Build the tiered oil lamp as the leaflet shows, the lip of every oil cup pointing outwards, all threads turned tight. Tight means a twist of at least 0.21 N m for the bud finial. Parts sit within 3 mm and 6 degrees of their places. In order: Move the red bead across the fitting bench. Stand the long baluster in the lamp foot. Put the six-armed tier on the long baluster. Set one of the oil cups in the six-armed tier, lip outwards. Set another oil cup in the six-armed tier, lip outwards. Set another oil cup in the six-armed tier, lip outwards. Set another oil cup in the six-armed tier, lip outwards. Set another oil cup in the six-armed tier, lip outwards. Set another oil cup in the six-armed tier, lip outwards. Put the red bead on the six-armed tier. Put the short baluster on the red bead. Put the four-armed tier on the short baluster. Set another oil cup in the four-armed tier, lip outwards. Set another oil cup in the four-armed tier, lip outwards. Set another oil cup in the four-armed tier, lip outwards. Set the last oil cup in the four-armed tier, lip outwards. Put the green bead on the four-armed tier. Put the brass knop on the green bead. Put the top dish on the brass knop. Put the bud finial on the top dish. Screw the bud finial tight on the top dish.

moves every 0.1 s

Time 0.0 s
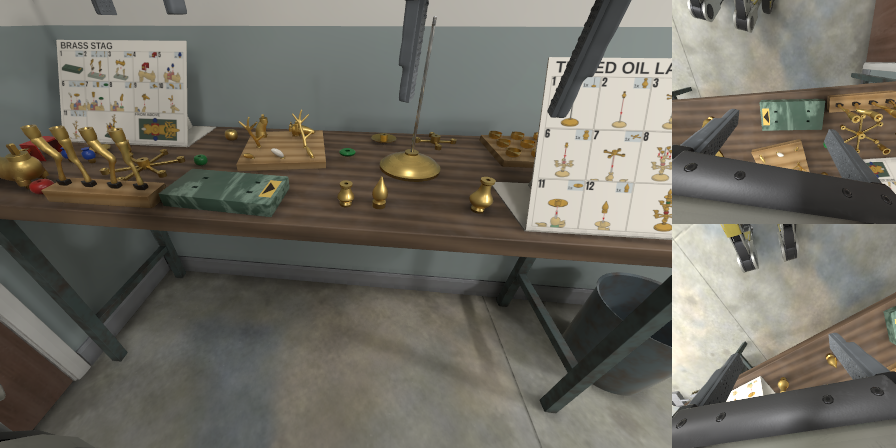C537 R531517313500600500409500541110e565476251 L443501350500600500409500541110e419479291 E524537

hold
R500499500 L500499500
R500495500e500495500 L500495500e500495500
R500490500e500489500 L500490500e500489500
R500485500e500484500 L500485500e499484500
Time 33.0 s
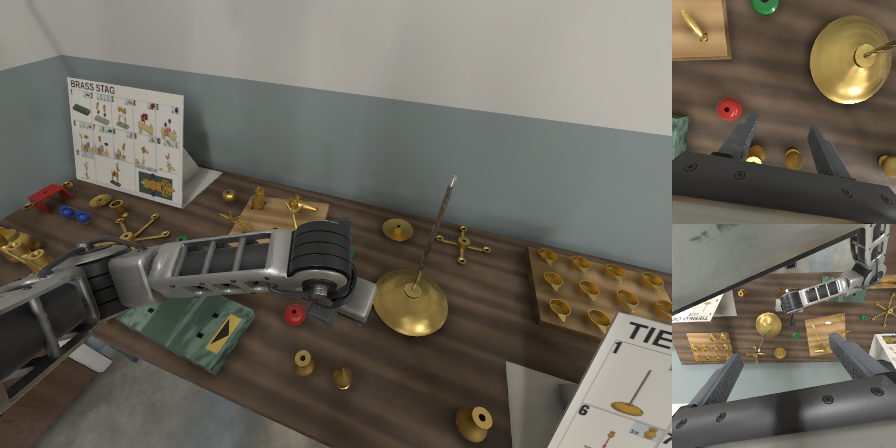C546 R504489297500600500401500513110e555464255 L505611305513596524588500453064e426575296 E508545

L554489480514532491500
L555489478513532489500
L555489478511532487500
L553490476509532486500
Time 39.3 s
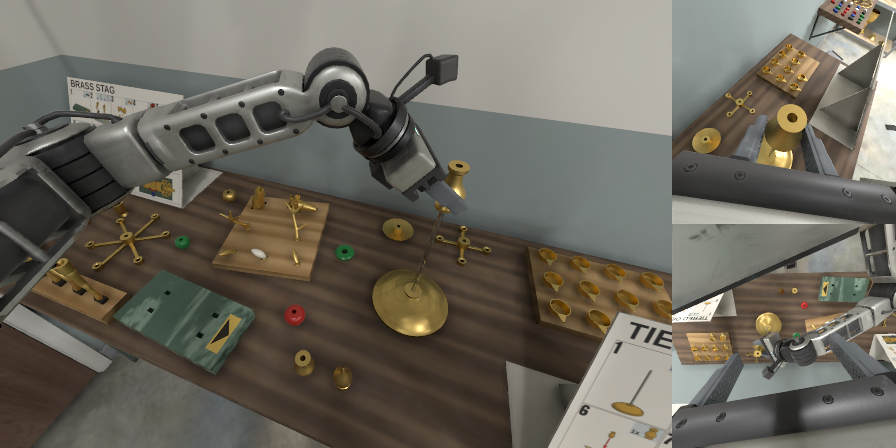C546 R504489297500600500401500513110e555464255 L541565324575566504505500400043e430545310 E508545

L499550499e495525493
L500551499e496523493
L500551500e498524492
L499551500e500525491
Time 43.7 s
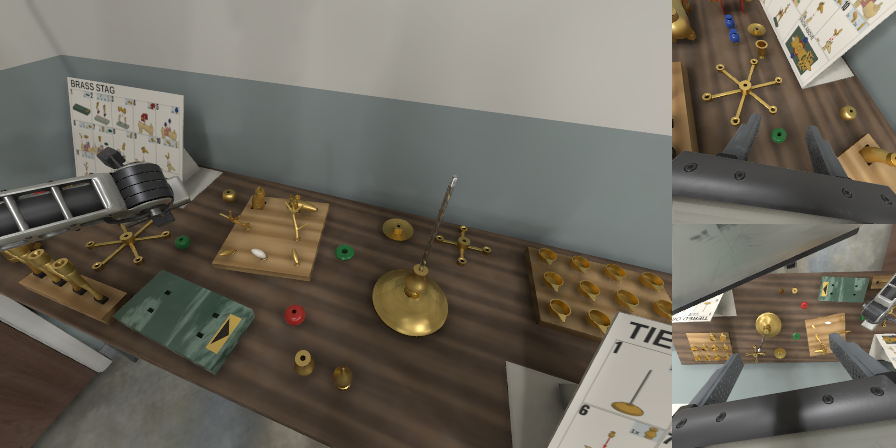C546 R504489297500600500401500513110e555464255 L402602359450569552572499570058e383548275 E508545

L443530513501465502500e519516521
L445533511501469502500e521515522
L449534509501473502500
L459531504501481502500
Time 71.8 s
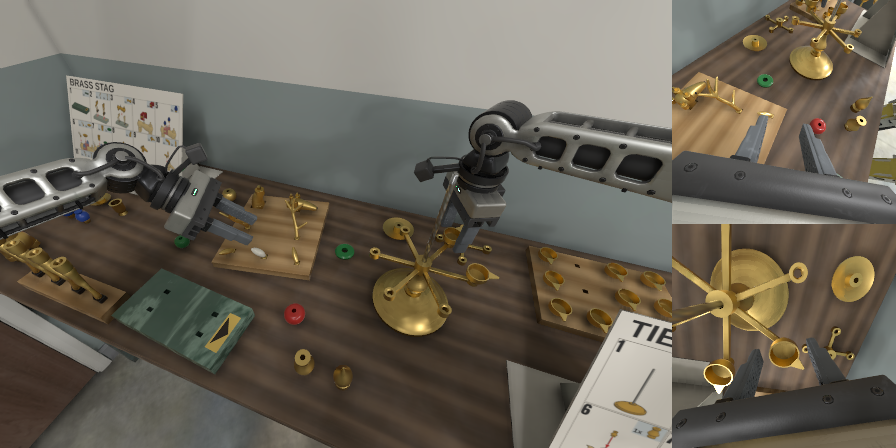C546 R555600338501600500493500600056e601536283 L460596338575566504506500400042e383550274 E508545

R501492500500501500500
R503476499500502501500
R513471497500509502500
R528481494500521504500
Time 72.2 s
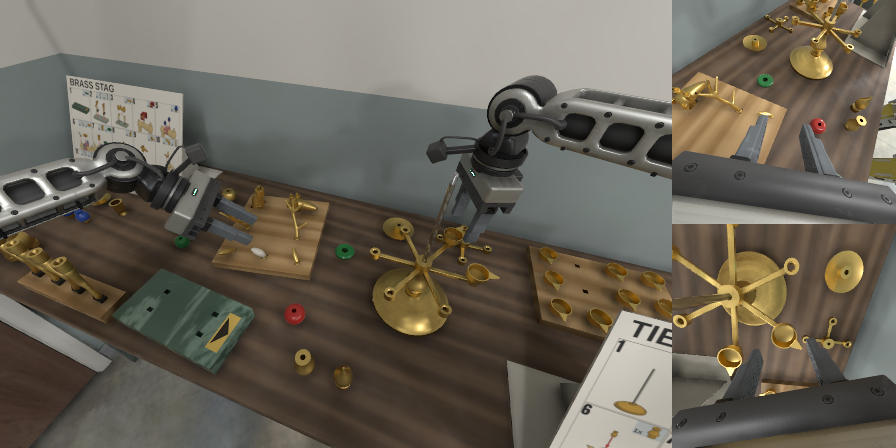C546 R560591337498600501503500600056e604532281 L461596338575565504506500400042e383550274 E508545

R541492491500530506500
R546498490501533507500
R546501492502534506500
R545504495503535506500
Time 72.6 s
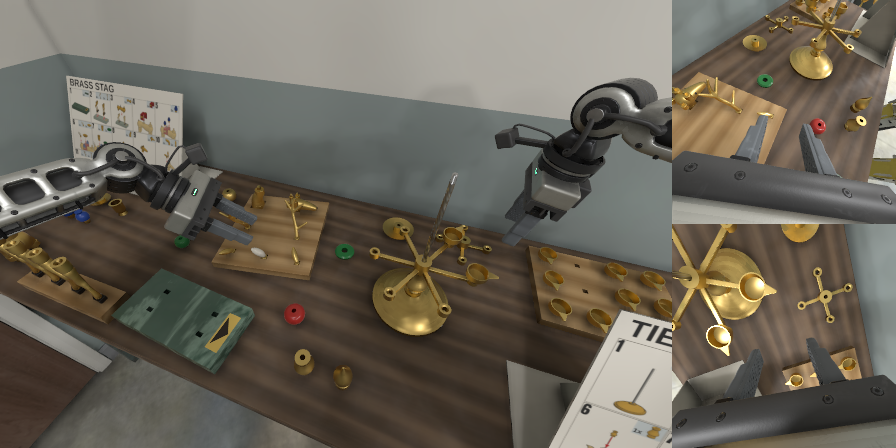C546 R579590334490599506552500586056e616533268 L460596338575565504506500400042e383550274 E508545

R544508499504535505500
R542513502505534505500
R540517507506534504500
R538521510506535503500
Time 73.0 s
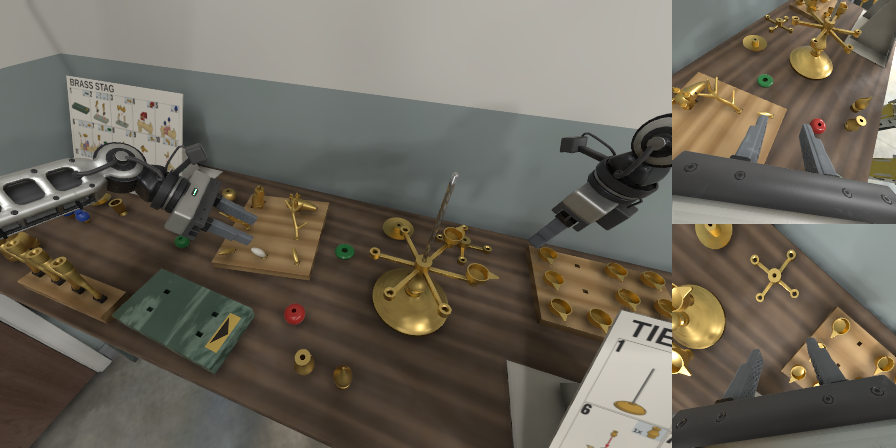C546 R597596336489598519588500548056e623536257 L460596338575566504506500400042e383550274 E508545

R536524514506535502500e503504493
R535527517506534502500
R534529519507534501500
R532532520507534500500
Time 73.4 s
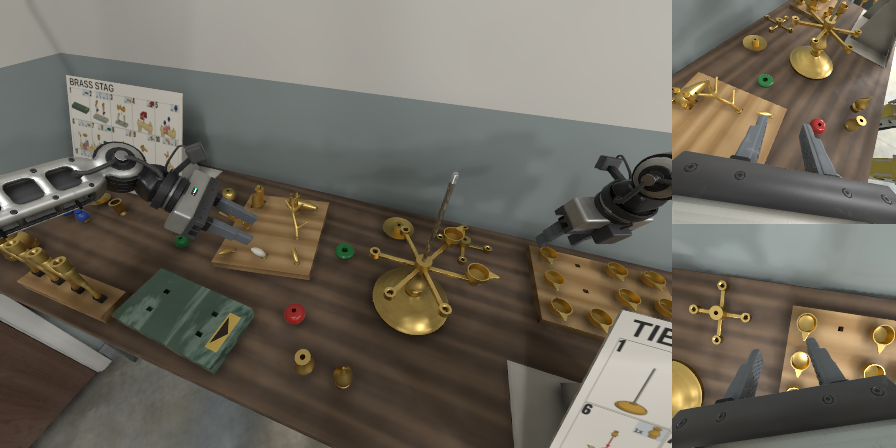C546 R613608343500595531600500497056e623539256 L460596338575566504506500400042e383550274 E508545

R528530518506530499500
R522524515505524498500
R515515510504516498500
hold
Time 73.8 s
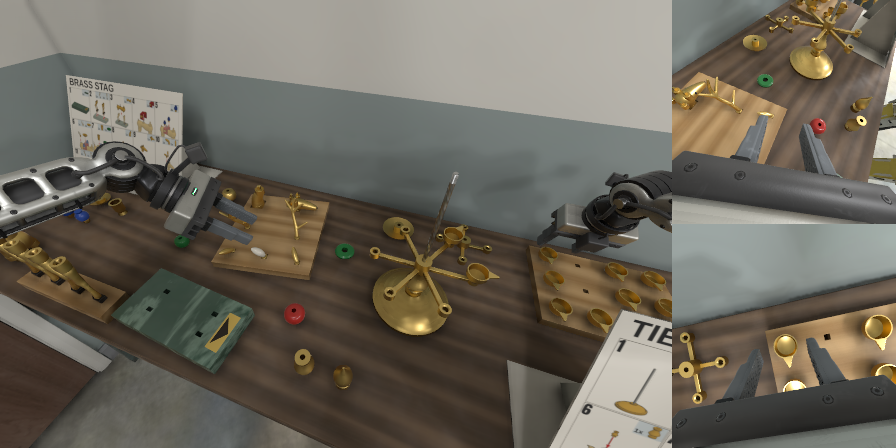C546 R621617348513593535594500466056e620543260 L460596338575566504506500400042e383550274 E508545

hold
R499500500500500500500
hold
R500506501
R500515502500499500500
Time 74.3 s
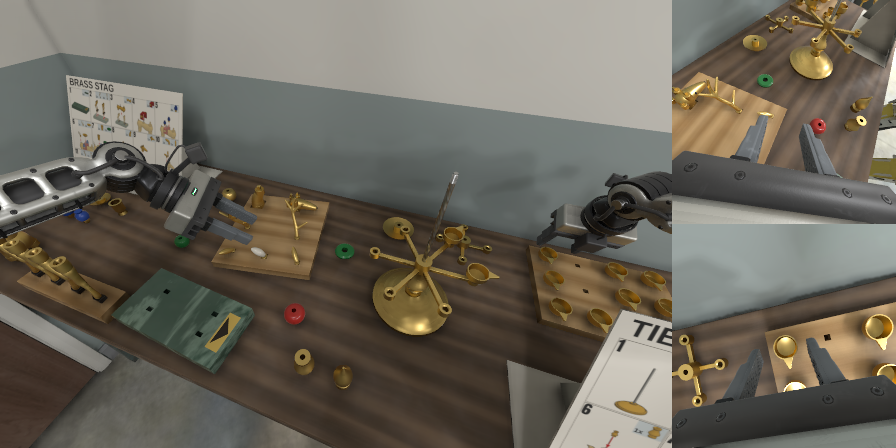C546 R621618349513593536594500466056e619544261 L460596338575566505506500400042e383550274 E508545

R500521502
R500520501500499500500
R501514500
hold
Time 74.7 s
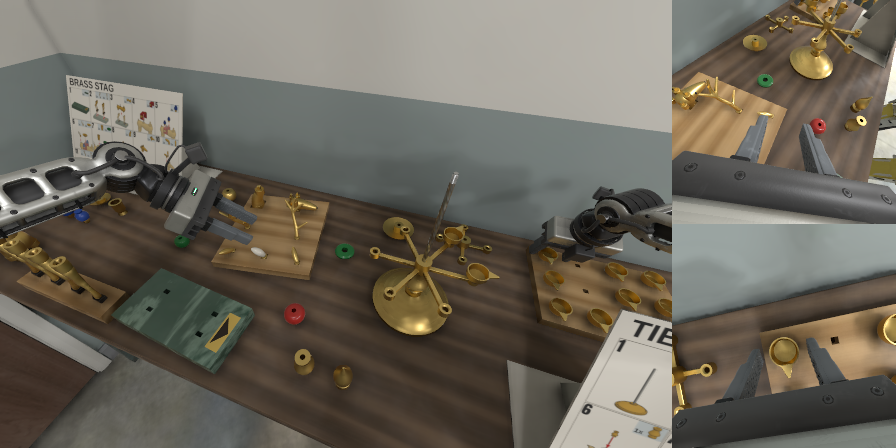C546 R621626349512593536595500468056e617548263 L460596338575566504506500400042e383550274 E508545

hold
hold
R500500500500500500460
R500500500500500500460
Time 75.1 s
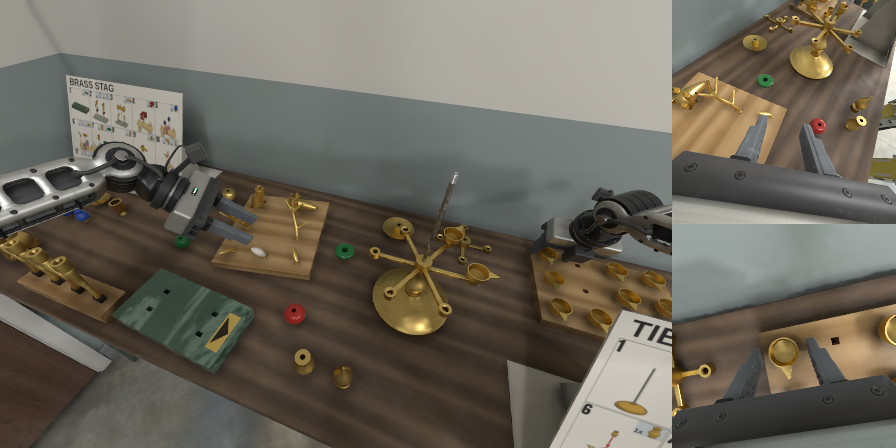C546 R621626349512593536595500468051e617548263 L460596338575566504506500400042e383550274 E508545

R500500500500500500460
R500500500500500500490
R499491500500500500490
R499476500500500500490
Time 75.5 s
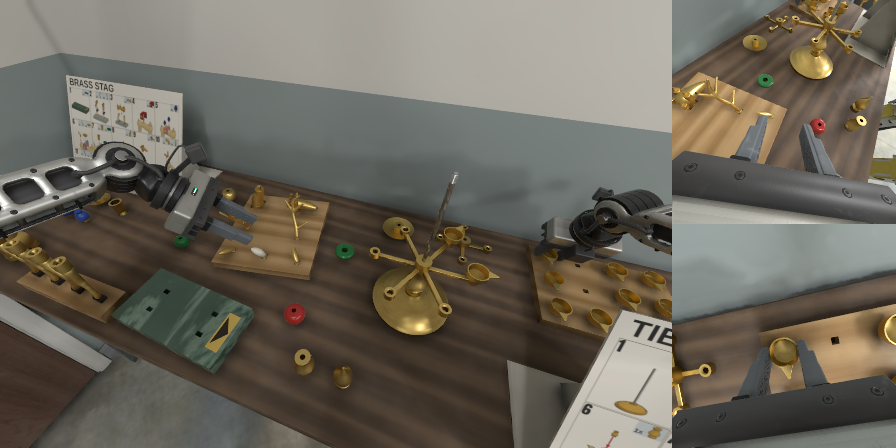C546 R621625349512593535595500468033e617547263 L460596338575566504506500400042e383550274 E508545

R494464496500496500500
R484461489500490500500
R472461481500483500500
R462460475499477500500
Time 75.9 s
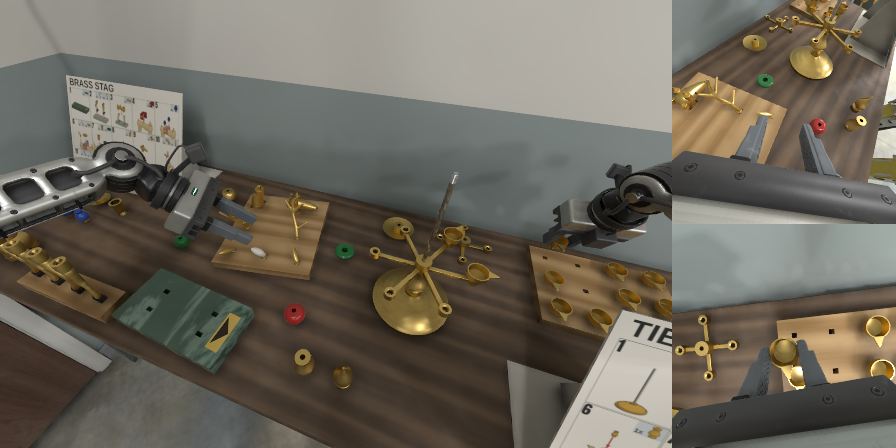C546 R614609345507592537598500481033e623540255 L460596338575566504506500400042e383550274 E508545

R456458471499474500500
R454458470500473500500e510483476
R454459469500473501500
R455460469499473501500
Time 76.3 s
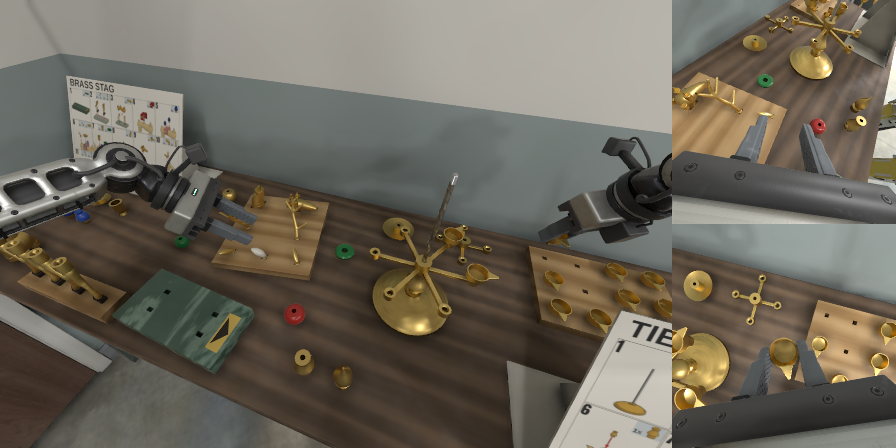C546 R595591332493592538598499520033e627534245 L460596338575566504506500400042e383550274 E508545

R455460469499473500500
R454459469499473500500
R453461468499472500500
R451466466499470501500
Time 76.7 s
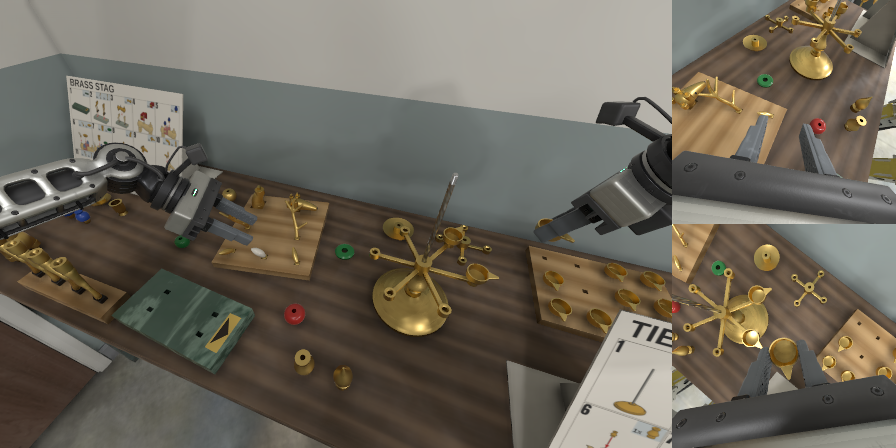C546 R576573318479593531582499557033e628530242 L460596338575566504506500400042e383550274 E508545

R449482464499469501500
R449505463499469500500
R455527467499472500500e497504511
R465545475500478501500
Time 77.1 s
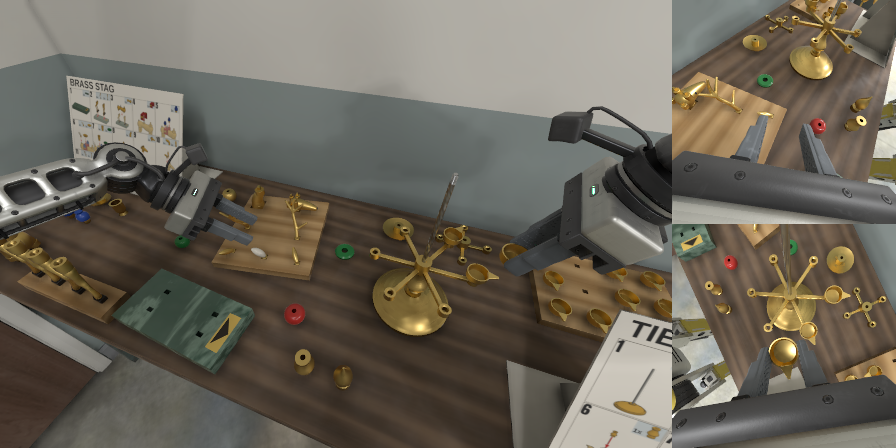C546 R555574303468593518549500587033e627530246 L461596338575566504506500400042e383550274 E508545

R475549482500485501500
R483543487500490501500
R491529493500494501500
R497513497
